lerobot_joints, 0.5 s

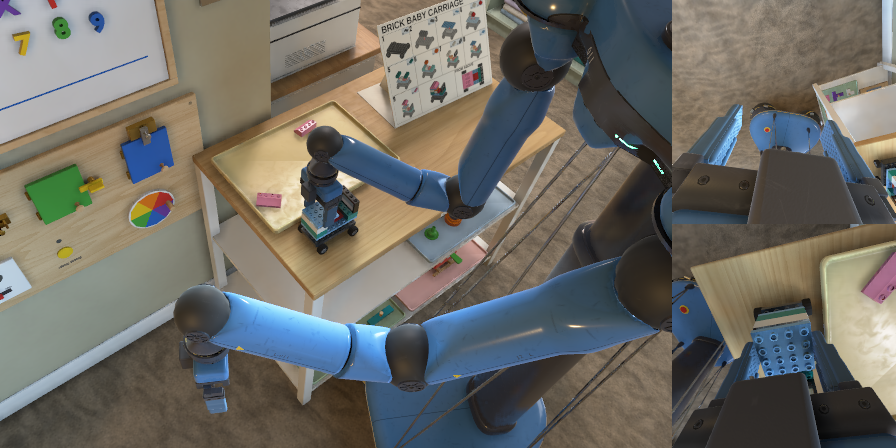R joints 18 -2 114 0 -112 -48, 395 -321 114, 0 0 -100, 49 -87 0, 63. L joints -11 40 75 0 -115 11, 635 111 241, 0 0 -100, 0 -100 0, 94. Torso joints 716. Base. Camera 568 489 1155, -16 -59 -79, -98 15 8
{"right_j1.pos": 18.5, "right_j2.pos": -2.2, "right_j3.pos": 113.6, "right_j4.pos": 0.0, "right_j5.pos": -111.7, "right_j6.pos": -47.7, "right_grip.pos": 67, "left_j1.pos": -10.7, "left_j2.pos": 39.8, "left_j3.pos": 74.9, "left_j4.pos": 0.0, "left_j5.pos": -114.8, "left_j6.pos": 10.7, "left_grip.pos": 100, "t1.pos": 716.0, "forward.pos": 0.0, "left.pos": 0.0, "turn_left.pos": 0.0}

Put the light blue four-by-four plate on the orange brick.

{"right_j1.pos": 18.5, "right_j2.pos": -2.3, "right_j3.pos": 112.3, "right_j4.pos": 0.0, "right_j5.pos": -110.4, "right_j6.pos": -47.7, "right_grip.pos": 56, "left_j1.pos": -10.8, "left_j2.pos": 40.0, "left_j3.pos": 74.5, "left_j4.pos": 0.0, "left_j5.pos": -114.6, "left_j6.pos": 10.7, "left_grip.pos": 100, "t1.pos": 715.8, "forward.pos": -0.1, "left.pos": -0.1, "turn_left.pos": 0.0}
